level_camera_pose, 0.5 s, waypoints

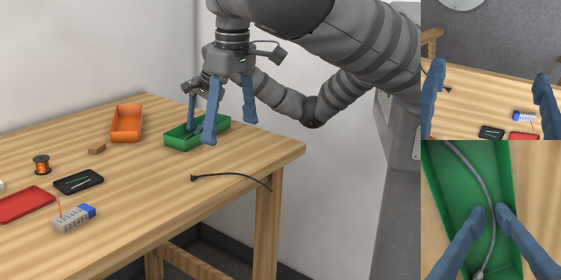R -48 574 1400, -28 95 12, -77 -29 57, 14. L 40 361 885, 0 100 0, -62 0 -78, 124. Camera 601, 0 40 92, 100 0 0
R488643600472595512423471557014 L510590471500600500438500422124

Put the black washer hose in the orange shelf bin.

R495622590476597509437478574036
